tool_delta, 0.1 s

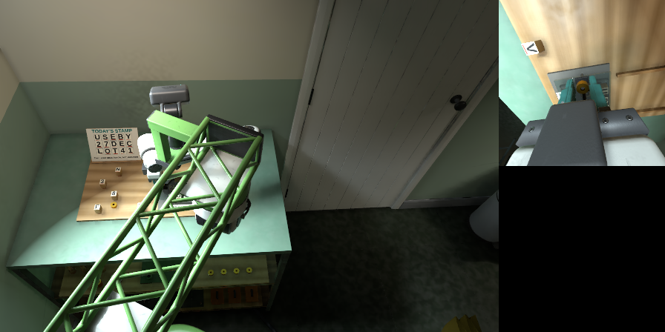R -295 1181 808, 0 100 1, -10 -1 100, 29. Base. Camera 1266, 4 79 61, 100 -6 0

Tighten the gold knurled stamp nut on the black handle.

R499496500501500440500
